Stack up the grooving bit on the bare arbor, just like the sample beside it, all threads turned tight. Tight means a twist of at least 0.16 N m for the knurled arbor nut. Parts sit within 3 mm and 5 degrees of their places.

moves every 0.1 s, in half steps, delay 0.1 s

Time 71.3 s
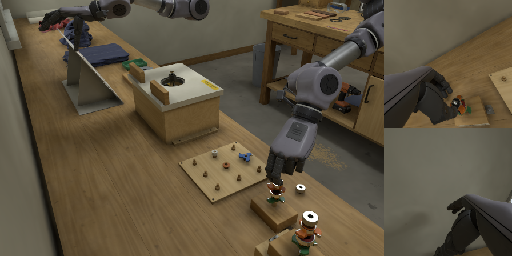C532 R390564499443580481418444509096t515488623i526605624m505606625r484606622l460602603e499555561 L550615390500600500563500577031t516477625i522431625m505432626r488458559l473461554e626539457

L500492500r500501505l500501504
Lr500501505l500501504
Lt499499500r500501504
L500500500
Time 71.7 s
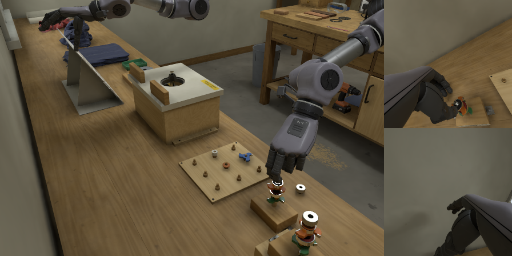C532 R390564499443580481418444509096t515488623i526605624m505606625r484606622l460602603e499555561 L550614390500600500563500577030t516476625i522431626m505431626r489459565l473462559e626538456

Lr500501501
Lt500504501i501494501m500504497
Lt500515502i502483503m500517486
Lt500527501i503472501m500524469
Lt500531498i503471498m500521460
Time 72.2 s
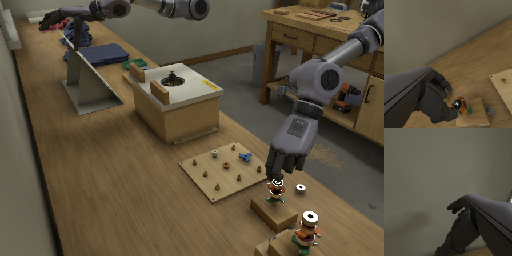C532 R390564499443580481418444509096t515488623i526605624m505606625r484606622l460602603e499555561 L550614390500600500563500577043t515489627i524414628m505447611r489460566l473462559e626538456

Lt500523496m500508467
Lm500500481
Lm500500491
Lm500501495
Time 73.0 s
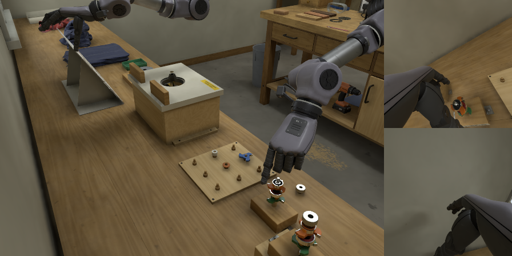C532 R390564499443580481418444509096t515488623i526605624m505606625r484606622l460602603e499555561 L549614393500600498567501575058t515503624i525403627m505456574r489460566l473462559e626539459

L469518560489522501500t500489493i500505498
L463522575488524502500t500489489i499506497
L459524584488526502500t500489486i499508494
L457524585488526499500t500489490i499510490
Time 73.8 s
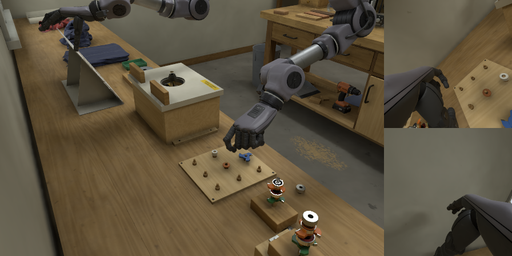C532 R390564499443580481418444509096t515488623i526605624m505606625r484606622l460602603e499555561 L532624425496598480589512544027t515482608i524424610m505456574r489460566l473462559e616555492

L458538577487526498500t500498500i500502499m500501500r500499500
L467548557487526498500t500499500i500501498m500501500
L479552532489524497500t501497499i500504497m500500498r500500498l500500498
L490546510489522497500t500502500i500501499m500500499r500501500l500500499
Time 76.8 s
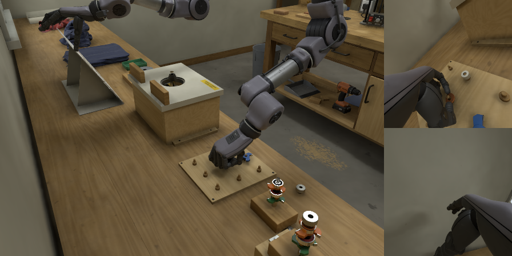C532 R390564499443580481418444509096t515488623i526605624m505606625r484606622l460602603e499555561 L523647434500600500598500518008t516471608i522440609m505456573r489460564l473462558e599561485

Lt500495499i500504499m500500497r500500497l500500498
Lm500500497l500500498
Li500505499m500500497r500500497l500500498
L500498500m500500497r500500497l500500498
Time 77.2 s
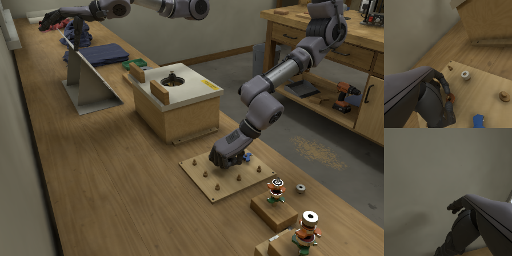C532 R390564499443580481418444509096t515488623i526605624m505606625r484606622l460602603e499555561 L523647434500600500598500518008t515471608i522440609m505456569r489460561l473462555e599561486

L500490500t501495498m500500497l500499498
L502478499m500500497r500499497l500499498
L501458497
L505442493i500505497m500499497l500499498
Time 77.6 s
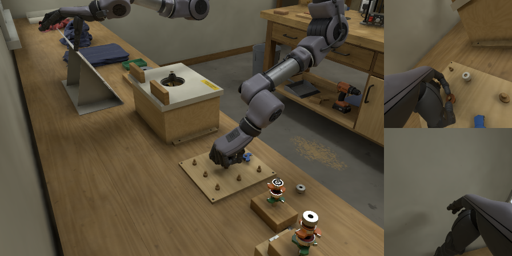C532 R390564499443580481418444509096t515488623i526605624m505606625r484606622l460602603e499555561 L523644434500600500598500518007t515471608i522441610m505456565r488459557l473461553e602560486

L513428477r500499499
L522424461
L530426450
L535434442
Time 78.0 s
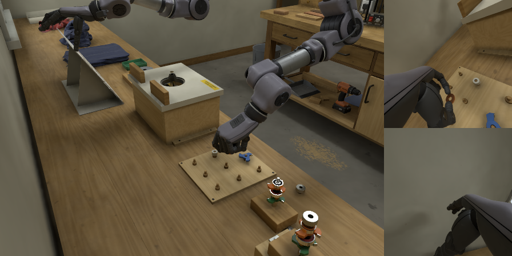C532 R390564499444580481418444509096t515488623i526605624m505606625r484606622l460602603e499555561 L527628428500600500598500518008t515471608i522441610m505455563r488458556l472461551e613554477

L539448433
L541460425
L546474418
L548488417
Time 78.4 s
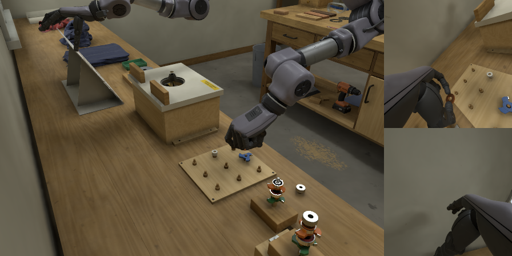C532 R390564499444580481418444509096t515488623i526605624m505606625r484606622l460602603e499555561 L535617413500600500598500518008t515471608i522441610m505455563r488458556l472461551e623542458

L550498416
L548502417
L540502431
L530504447
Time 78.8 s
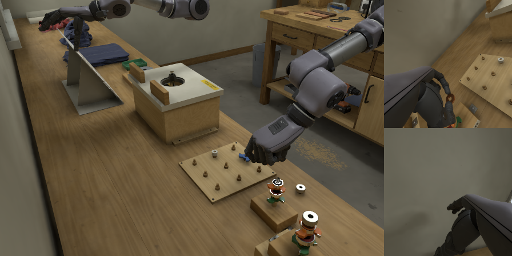C532 R390564499443580481418444509096t515488623i526605624m505606625r484606622l460602603e499555561 L546617395500600500598500518008t515471608i522441610m505455563r488458556l472461551e624532446

L519510467
L509512484
L503510496
hold
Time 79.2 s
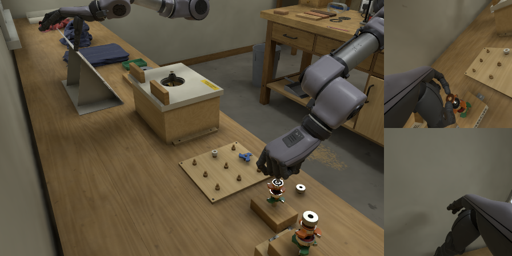C532 R390564499443580481418444509096t515488623i526605624m505606625r484606622l460602603e499555561 L549619389500600500598500518008t515471608i522441610m505455563r488458556l472461551e622532444

hold
hold
L500502500
L502506499
L502508499
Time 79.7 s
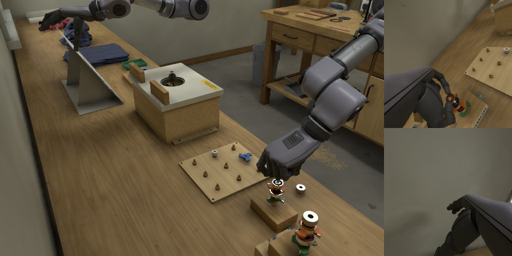C532 R390564499443580481418444509096t515488623i526605624m505606625r484606622l460602603e499555561 L549619389500600500598500518008t515471608i522441610m505455563r488458556l472461551e621532444

L502510499
L500510500
L500510500
L500510500
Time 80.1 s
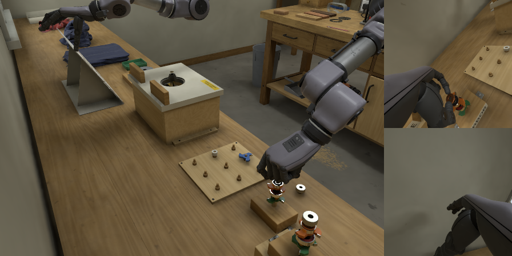C532 R390564499443580481418444509096t515488623i526605624m505606625r484606622l460602603e499555561 L550621389500600500598500518008t515471608i522441610m505455563r488458556l472461551e620534445

L500510500
L500510500
L500508500
L500506500
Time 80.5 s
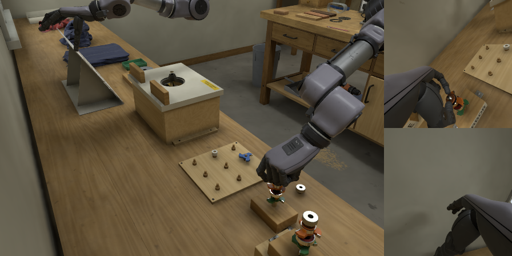C532 R390564499443580481418444509096t515488623i526605624m505606625r484606622l460602603e499555561 L550624389500600500598500518008t515471608i522441610m505455563r488458556l472461551e619536446

hold
hold
Lt501496499i500504498r500499500l500499500
L500498500t500499500i500501500
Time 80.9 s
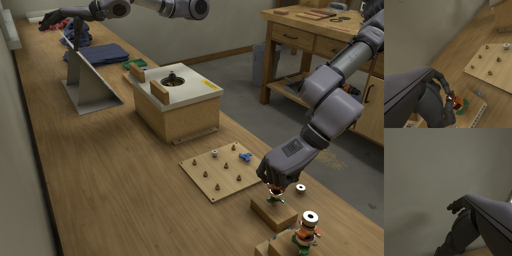C532 R390564499443580481418444509096t515488623i526605624m505606625r484606622l460602603e499555561 L550624389500600500598500518008t515471608i522441610m505455563r488458556l472461551e618536446

Lt500501500i500499500r500501500l500501500
L500496500r500501500l500501500
L500490500t500502500i500498500
L502480499t500503500i500495500m500501504r500501503l500501503
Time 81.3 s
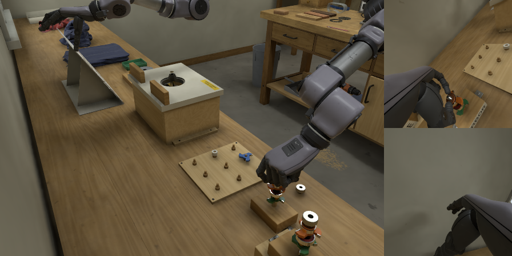C532 R390564499443580481418444509096t515488623i526605624m505606625r484606622l460602603e499555561 L550623389500600500598500519009t515472608i522440610m505455563r488458556l472461551e619535446

L502468499t500505500i501492500m500501506r500501505l500501505
L500460500t500503500m500500507r500502506
L500464500t500501500m500500506r500501506l500501505
L500476500i500499500m500500505r500500505
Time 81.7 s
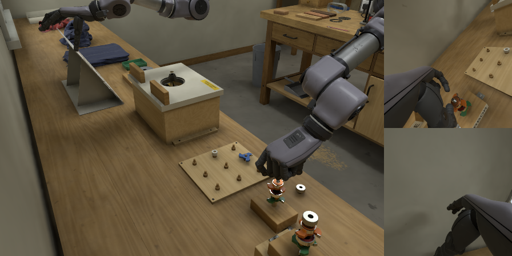C532 R390564499444580481418444509096t515488623i526605624m505606625r484606622l460602603e499555561 L550616389500600500598500518017t515476608i523432610m505456569r489460561l473462556e624528442

L500488500m500501504l500500503
L498496501
Lm500500501r500500501l500500501
hold
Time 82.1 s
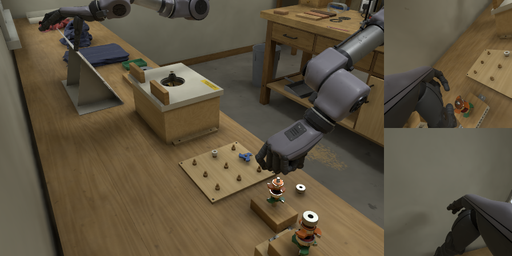C532 R390564499443580481418444509096t515488623i526605624m505606625r484606622l460602603e499555561 L550614389500600500598500518016t515475608i523432610m505457574r489460565l473462559e625527442

hold
Lt500502504i500496505m500500504
Lt500512512i501485514m500496522
Lt500526516i502471515m500475543
Lt500532511i502471509m500451545
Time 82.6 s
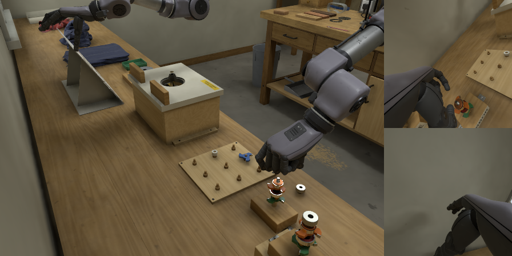C532 R390564499443580481418444509096t515488623i526605624m505606625r484606622l460602603e499555561 L550614389500600500598500518028t515482616i523422620m505456587r489460566l473462560e625527442

Li502478501m500442529
Lm500462509
Lt500505498m500480500
Lt500503499
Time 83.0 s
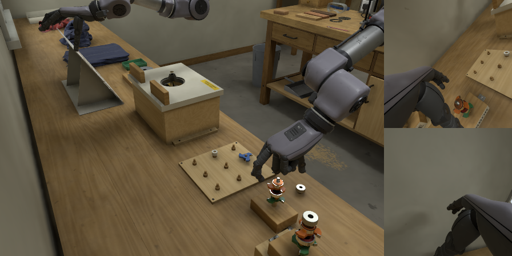C532 R390564499443580481418444509096t515488623i526605624m505606625r484606622l460602603e499555561 L550614389500600500598500518096t515510624i526394624m505399626r489460566l473462560e625527442

Lt500497501i500501500m500501500
L509502509497490499500t500493501i500504501m500507500
L520504521494474501500t500489501i499507501m500511500
L529508532492464502500t500488500i499509501m500511500
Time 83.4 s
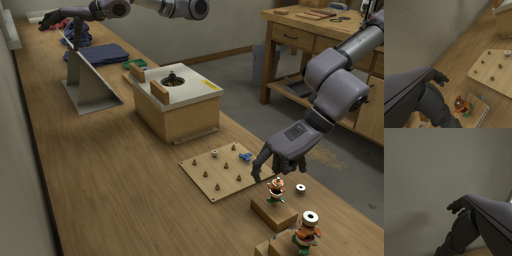C532 R390564499443580481418444509096t515488623i526605624m505606625r484606622l460602603e499555561 L551614390501600498597500524093t515506624i526397625m505400625r489460566l473462560e628526444

L529508537490460503500t500489500i499510500m500511500
L532510542488456504500t500489500i499510500m500511500
L535514547489454506500t500489500i499510500m500511500
L538520550489454506500t500493500i499511500m500511500
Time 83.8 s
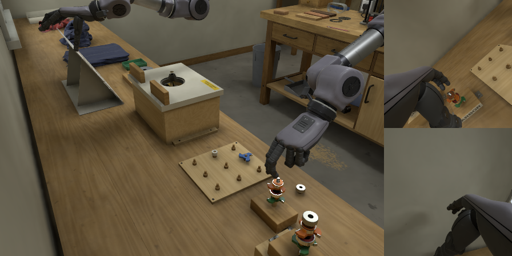C532 R390564499444580481418444509096t515488623i526605624m505606625r484606622l460602603e499555561 L558616398500600491585505553066t515492624i524410625m505414625r489460566l473462560e636530459

L540526549488454507500t500495500i499511500m500505500
L545534553487448509500t500497500i500505500m500505500
L546544552488444511500t500497500i500504500
L541556546487442514500t500497500i500503500
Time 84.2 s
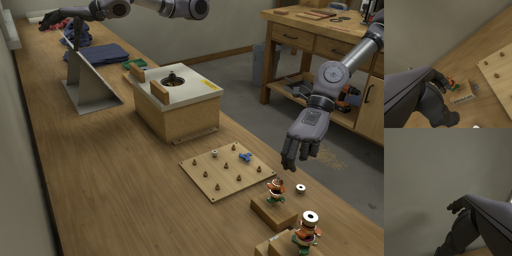C532 R390564499444580481418444509096t515488623i526605624m505606625r484606622l460602603e499555561 L567622409499598483560514579050t515486624i523420626m505422625r489460566l473462560e639536478

L532560535485442515500
L519558522486444517500t500501500i500501500
L510550506488446516500t500499500i500501500
L504538498490454515500
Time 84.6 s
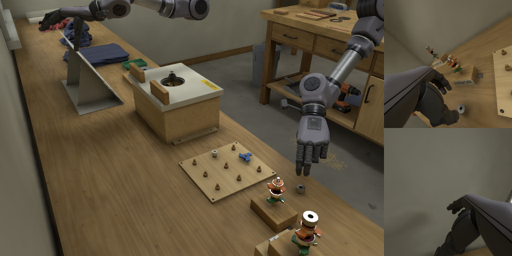C532 R391564499443580481418444509096t515488623i526605624m505606625r484606622l460602603e499555561 L573634415498596472519528594046t515484624i523423626m505424625r489460566l473462560e629547491

L501522497494468510500
hold
L500502500498496501500
hold
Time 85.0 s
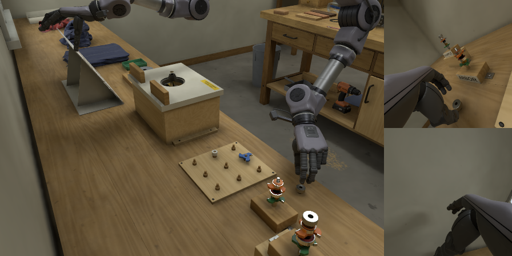C532 R390564499443580481418444509096t515488623i526605624m505606625r484606622l460602603e499555561 L573638414498595468499532595045t515483624i523424626m505424625r489460566l473462560e624551493

L500500500
hold
hold
hold
L500512491518500499500t500497500i500503500m500503500
